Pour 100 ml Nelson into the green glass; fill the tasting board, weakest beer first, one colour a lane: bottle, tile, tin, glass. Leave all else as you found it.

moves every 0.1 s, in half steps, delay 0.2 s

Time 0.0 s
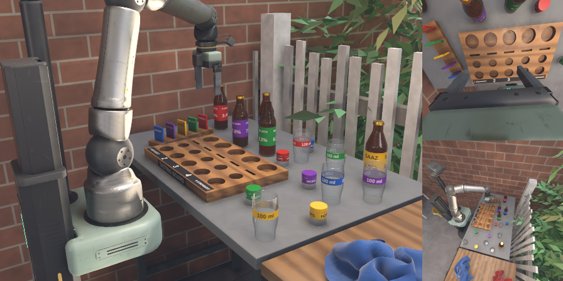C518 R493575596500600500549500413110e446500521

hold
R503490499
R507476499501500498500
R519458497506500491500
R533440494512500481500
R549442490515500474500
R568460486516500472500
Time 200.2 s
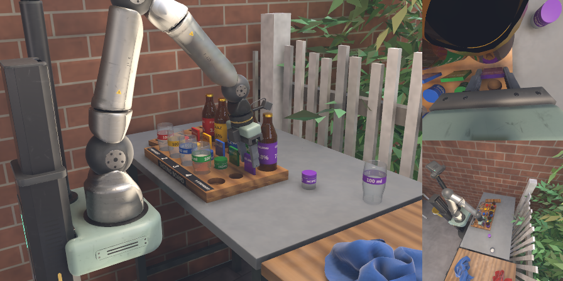C518 R522619542518598509549499413048e451499510

R500502500500500500510
hold
hold
hold
hold
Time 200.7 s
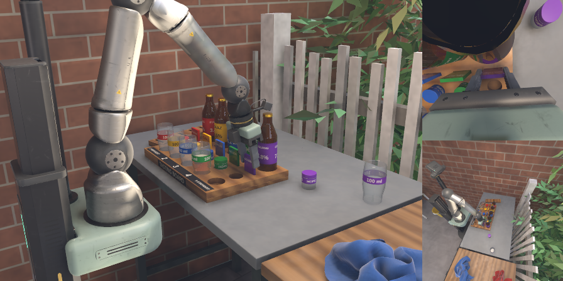C518 R522619542518598510549500413048e452499510

hold
R500500500
hold
hold
hold
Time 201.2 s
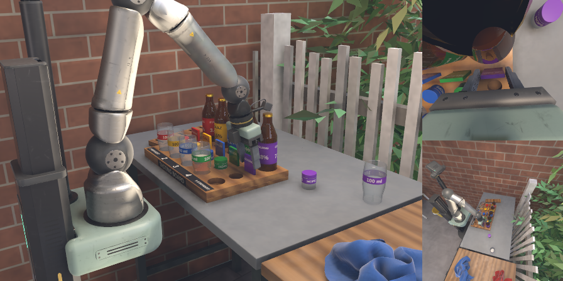C518 R522619542518598510549500413058e452499510

R500494500
R500480500
R500466500
R501454496
R507446488
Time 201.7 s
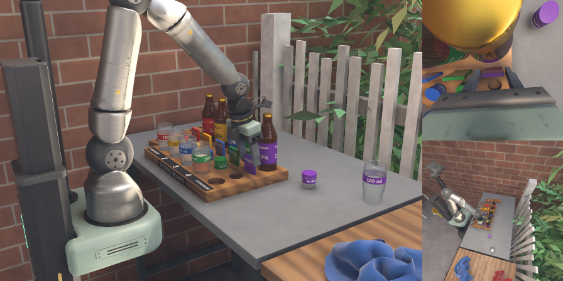C518 R522617542518598510549499413058e450499510

R516446465
R532452446499500502500
R552468439
R571486446499500502500
R583504464499500502500
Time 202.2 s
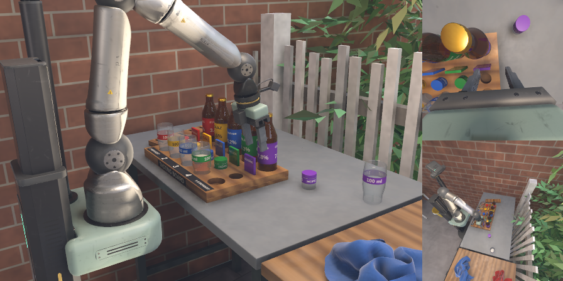C518 R528602533518598509549500413058e444497505

R591518482499500502500
R594532496497500501500
R588538505497500501500
R576538509
R559534508500500500500
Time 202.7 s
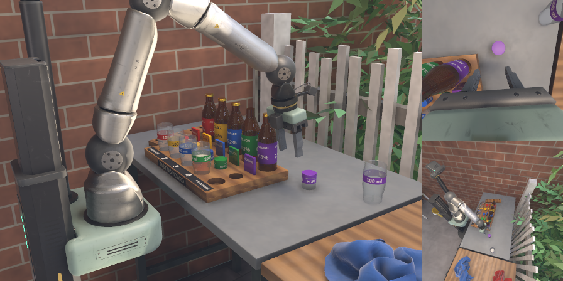C518 R551606527515598508549500413058e463502509

R535528505
R514522503
R504510501
hold
hold
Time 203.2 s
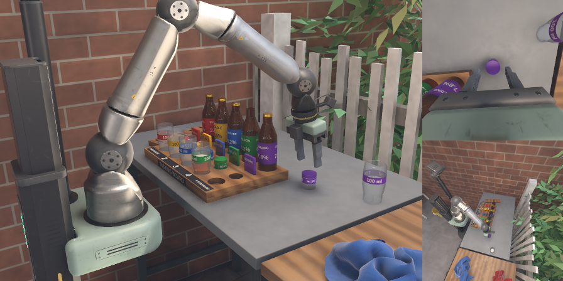C518 R562614528515599508549500413058e477509513

hold
hold
R500514500
R500530500
R502538501
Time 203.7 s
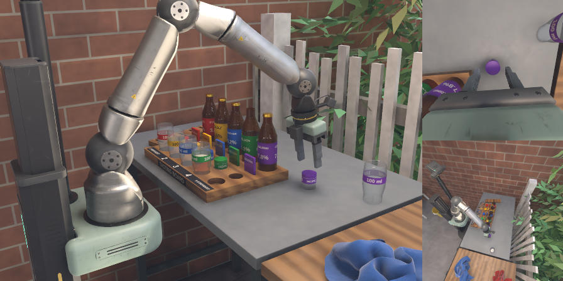C518 R562614528515599508549500413058e477509513

R502538501
R500534500
R498526499
hold
R500504500
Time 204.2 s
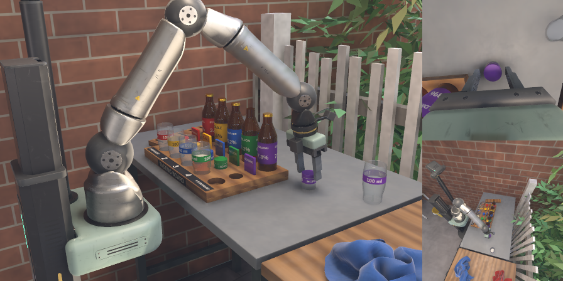C518 R563624528515599508549500413058e482512514

hold
R500500500500500500478
R500500500
hold
hold
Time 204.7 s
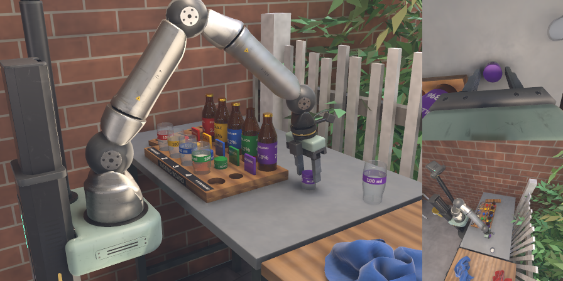C518 R562625528515599508549500413042e482512514

hold
R500500500500500500495
hold
hold
R498490499
